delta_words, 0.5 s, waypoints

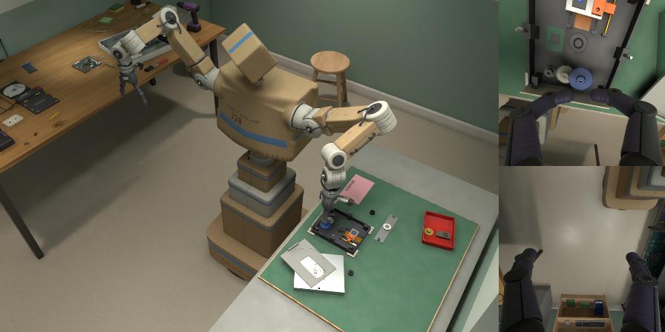R -525 1119 1558, 0 100 0, 80 0 -60, 126, tips 0 -74 146, 0 74 147. L 267 1315 1042, 0 100 0, -37 0 -93, 20, tips 0 19 130, 0 -18 130. Base. Camera 1386, -1 70 71, 100 2 0

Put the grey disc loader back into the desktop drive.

R left 1 near 1 L left 96 near 162 cw 31 open 1t500500500i500501500 B500500500
